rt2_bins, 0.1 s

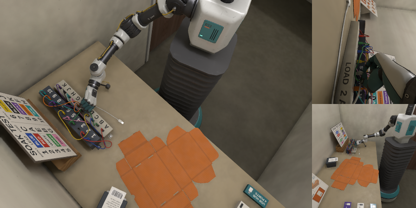R 516 -472 881, 76 -43 -48, 61 74 30, 0, tips 14 39 107, 19 52 108, 7 45 63, -10 43 56, -22 41 51. Base. Camera 821 -30 2041, -41 -7 -91, -39 91 11

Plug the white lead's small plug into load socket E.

0 128 128 128 128 128 128 254 128 128 128 128 128 128 128 128 128 128 128 128 128 128 128 128 128 128
